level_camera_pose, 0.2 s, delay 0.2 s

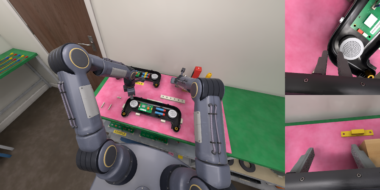R 296 668 651, 20 71 68, 96 0 -28, 79. L -80 637 474, 0 100 0, 21 0 -98, 20. Base. Camera 716, 0 80 61, 100 0 0
R574667413520571568596500472079 L480659369500600500521500402020 B500500500

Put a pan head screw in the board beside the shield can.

R587667409520571568596500472080
